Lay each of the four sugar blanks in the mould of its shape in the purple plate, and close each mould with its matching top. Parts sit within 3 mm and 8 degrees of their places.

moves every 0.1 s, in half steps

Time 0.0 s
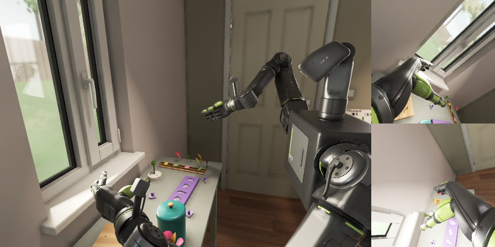C516 R523553486407535506516526595096t515488623i521606624m504606625r487607622l472604602e615499501 L460571366505505600599512495096t515512623i521394624m504394625r487393622l472396602e543617320

R503498500 L500498500
R502494501 L500494500
R500482500e500484500 L503482500e500484500
R500466500e497466500 L503466500e503468500
R503454500e500456500 L501452498e500456500
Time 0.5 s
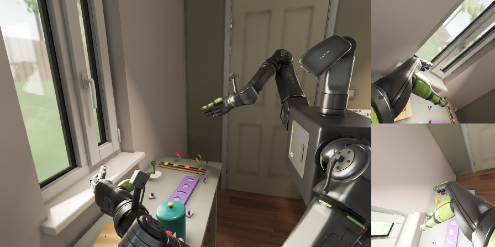C516 R523548486407535506516526595096t515488623i521606624m504606625r487607622l472604602e615496501 L460566366505505600599512495096t515512623i521394624m504394625r487393622l472396602e543613320

R503446500e506456499 L500446500e497454498
R503448500e506458499 L502448501e497456498
R500456500e501460498 L503454500e500458500
R500462500e497460500 L503462500e502462501
R502460501e497460500 L502460501e502460501
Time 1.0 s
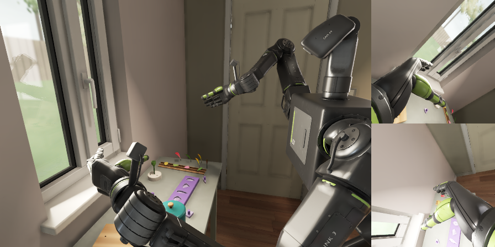C516 R523536486407535506516526595096t515488623i521606624m504606625r487607622l472604602e616484501 L460554366505505600599512495096t515512623i521394624m504394625r487393622l472396602e542601320

R503458500e500458500 L502456501e500458500
R503462500e497460500 L503460500e502460501
R503474500e490464500 L501474498e506468502
hold
hold
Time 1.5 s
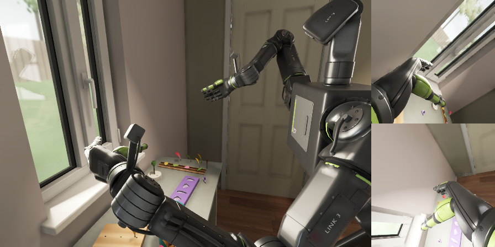C516 R523529486407535506516526595096t515488623i521606624m504606625r487607622l472604602e615474501 L460547366505505600599512495096t515512623i521394624m504394625r487393622l472396602e543592320

hold
hold
hold
B500499499
B501494496
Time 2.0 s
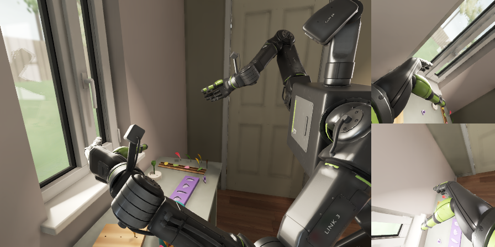C516 R523529486407535506516525595096t515488623i521606624m504606625r487607622l472604602e615475501 L459547366505505600599512494096t515512623i521394624m504394625r487393622l472396602e543593320

B503486490
B504476483
B505467477
B507459472
B508453467
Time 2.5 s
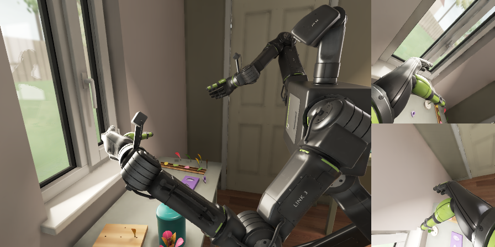C516 R533529511407535514524526594096t515488623i521606624m504606625r487607622l472604602e624475516 L459547397513505599598512486096t515512623i521394624m504394625r487393622l472396602e539593340

B508447463
B508443460
B508440457
B509437455
B509436456
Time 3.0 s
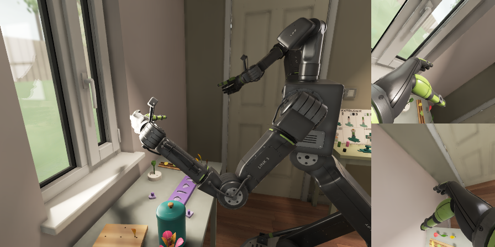C516 R557529556411535529539525589096t515488623i521606624m504606625r487607622l472604602e647475544 L466547455529505596595512470096t515512623i521394624m504394625r487393622l472396602e535593384

B509436456
B509439457
B509443459
B508447462
R499496494 B507453467
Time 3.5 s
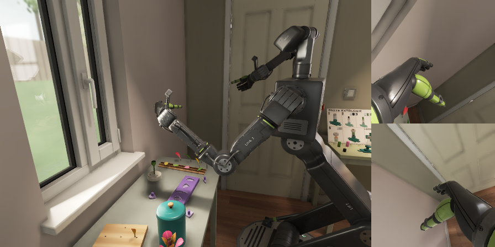C516 R587529596416535542552526581096t515488623i521606624m504606625r487607622l472604602e675475571 L481547510544505590589512456096t515512623i521394624m504394625r487393622l472396602e539593431

B506459472
B505467477
B504475482
B503484488
B502493495
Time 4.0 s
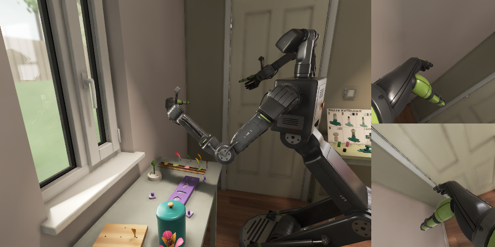C516 R603529612420535548558526578096t515488623i521606624m504606625r487607622l472604602e690474582 L491547534550505586586512450096t515512623i521394624m504394625r487393622l472396602e544593454

hold
hold
hold
hold
hold
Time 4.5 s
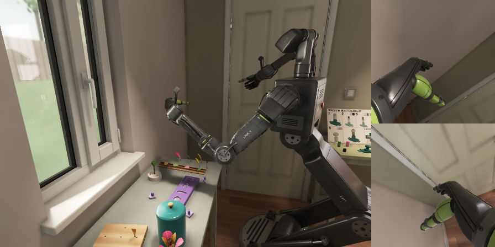C516 R602529611420535548558526578096t515488623i521606624m504606625r487607622l472604602e690475582 L490547533550505587586512450096t515512623i521394624m504394625r487393622l472396602e544593454

hold
hold
hold
hold
Li499500500m500513500r500505501
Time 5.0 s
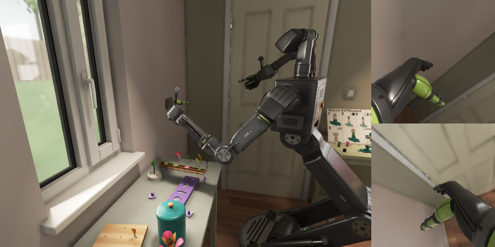C516 R602529611420535548558526578096t515488623i521606624m504606625r487607622l472604602e690475582 L490547533550505586586512450096t515512623i521394624m504394625r487393622l472396602e544593454

Li496500500m500539491r500528499l501515506
Li495500500m501556468r501559478l505546502
Li496500500m502544454r502557452l507562477
Lm502521462r503531449l505545454
Lm501505481l502516461
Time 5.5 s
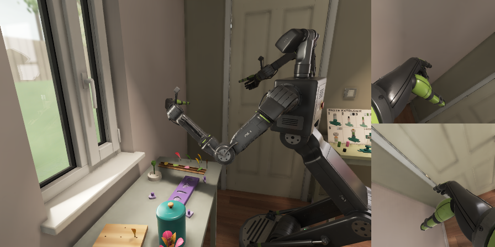C516 R602529611420535548558526578096t515488623i521606624m504606625r487607622l472604602e690475582 L490547533550505586586512450071t515512623i516395624m506456578r490460572l478463572e544593454

Ll500500480
Lm500500498
L502500497t500491501i499514501r500500499l501500497
L506504492t500488501i499517499l501500498
L513512482498500503500t500487500i500514495
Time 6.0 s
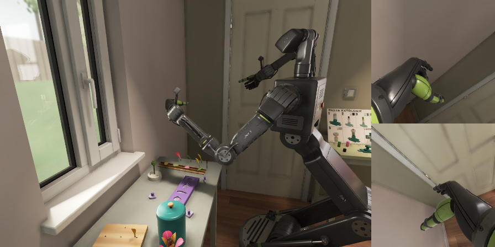C516 R602529611420535548558526578096t515488623i521606624m504606625r487607622l472604602e690475582 L491548532550506586586512450053t515502624i515411624m506457574r490460566l479461560e544593454

L524524468489500512500t500490496i501514483
L529532457482500521500t500489490i501511485
L531536454477502525500t500488484i501510490
L530536455475504527500t501489486i501503497
L527536460474504528500t501489492i501504499
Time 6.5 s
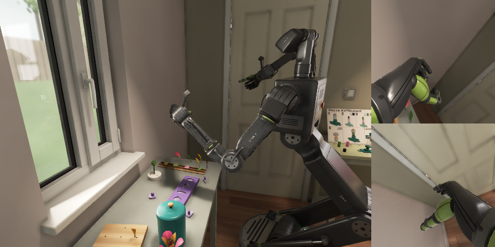C516 R602529611420535548558526578096t515488623i521606624m504606625r487607622l472604602e690475582 L498559521547533582582520446027t516483608i517426607m506457574r490460566l479461560e548596441

L520538465475504527500t499498500i500504499m500500499r500500499
L511542471474504525500t500501500i500502500m500500499
L499544477473504527500t500499499i500501500
L489544487473506527500t501493497i501505499m500500498r500500498l500500498
L478544496474506525500t500499499i500500501m500500501r500500501l501500500
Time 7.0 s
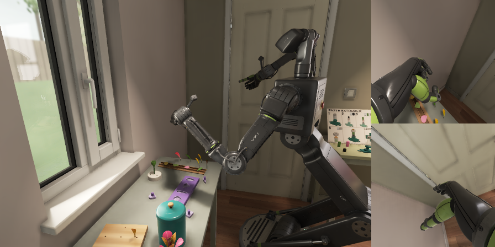C516 R602529611420535548558526578096t515488623i521606624m504606625r487607622l472604602e690475582 L498572514538563568573525437018t516477606i517431607m506456573r490460565l479461559e548593431

L472540504474506525500t501499500r500500501l500500501
L468536509472506524500t500500501
L466536512472506524500i500499500
L467536515472508524500
L469538515472508524500
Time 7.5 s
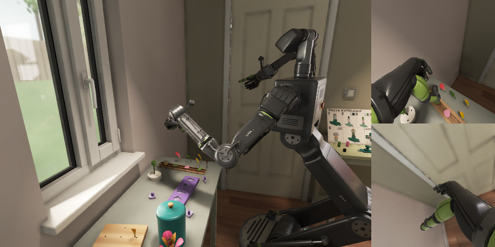C516 R602529611420535548558526578096t515488623i521606624m504606625r487607622l472604602e690475582 L488584516524585546563522426020t517477607i517429608m506457574r490460566l478461560e541587432

L473540513472508524500
L477544511472508524500
L482550511471508523500
L485554511472508522500
L487556511472510522500
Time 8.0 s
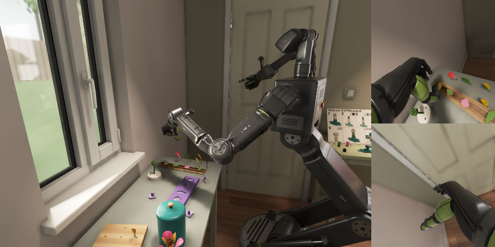C516 R602529611420535548558526578096t515488623i521606624m504606625r487607622l472604602e690475582 L482599519507598519552513416020t516477607i517429608m506457574r490460566l478461560e537583437

L493560510472510522500
L497560508474508518500
L499556504478506513500
L500546503485504511500
L502530501
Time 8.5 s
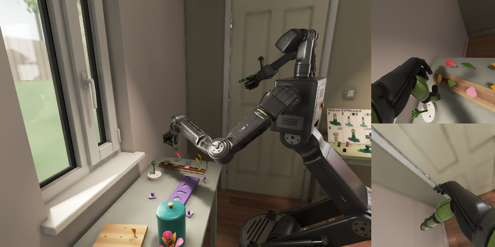C516 R602529611420535548558526578096t515488623i521606624m504606625r487607622l472604602e690475582 L480614520494600499546502411020t516477607i517429608m506457574r490460566l478461560e537584441

L501516498499500502500
L501506498
hold
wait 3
L502496497
L502494497
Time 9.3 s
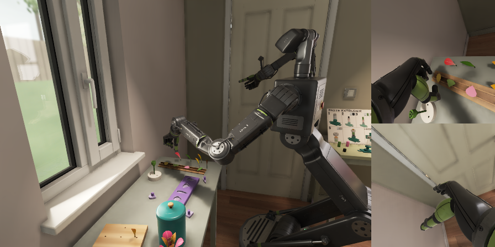C516 R602529611420535548558526578096t515488623i521606624m504606625r487607622l472604602e690475582 L480616519494600499546502411020t516477607i517429608m506457574r490460566l478461560e537585440

hold
hold
hold
L502504501
L503516502
L504544505500502500500
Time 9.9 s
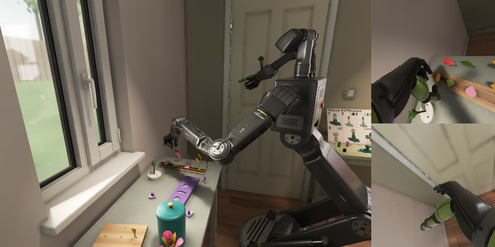C516 R602529611420535548558526578096t515488623i521606624m504606625r487607622l472604602e690475582 L480617520494600499546502411020t516477607i517429608m506457574r490460566l478461560e538586441

L504566508500502503500
L505572511
L504562508
L502542504500500500500
L502522501
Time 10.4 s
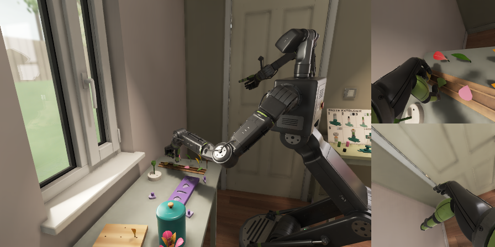C516 R602529611420535548558526578096t515488623i521606624m504606625r487607622l472604602e690475582 L481634522494600499545502411020t516477607i517429608m506457574r490460566l478461560e542590443

L502506501
L503500500
hold
hold
hold
L500504500
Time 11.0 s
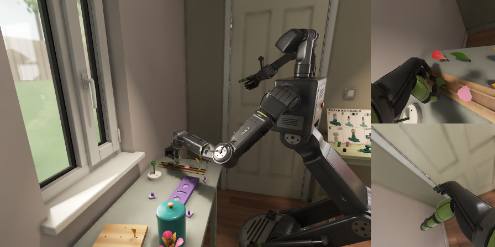C516 R602529611420535548558526578096t515488623i521606624m504606625r487607622l472604602e690475582 L481636522493600499545502411020t516477607i517429608m506457574r490460566l478461560e542591443

L500512500
L501518498
L501520498
L501520498
L501518498
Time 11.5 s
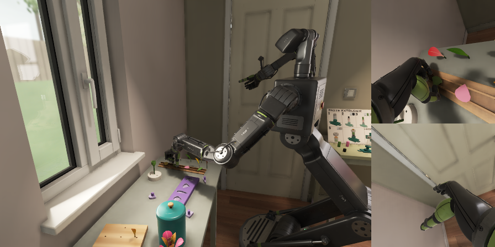C516 R602529611420535548558526578096t515488623i521606624m504606625r487607622l472604602e690475582 L480641522494600499545502411020t516477607i517429608m506457574r490460566l478461560e543592444

L501512498
hold
hold
Lt501495500i500505500
hold
Li501505500
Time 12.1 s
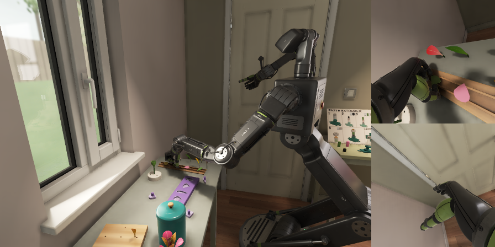C516 R602529611420535548558526578096t515488623i521606624m504606625r487607622l472604602e690475582 L481642522493600499545502411016t517475607i517431608m506457574r490460566l478461560e543592445

Li500505500
Lt499501499i500502499m500500499r500500499l501500499
L501500498m500500497r500500498l501500498
Lt500498499i500503499r500500497l501500497
Lm500500497r500500497
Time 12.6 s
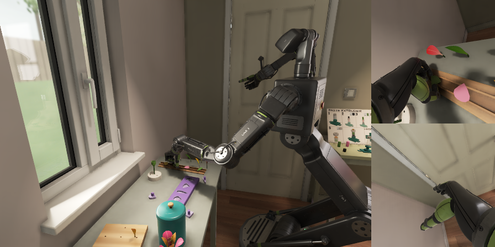C516 R602529611420535548558526578096t515488623i521606624m504606625r487607622l472604602e690475582 L480642522493600499545502411015t517475607i517434608m506456572r490460564l479461557e543592445

Lr500499498l500499498
Lm500500498
Lr500499499
hold
L500494500
L501486498500498500500
L505462496500490500500
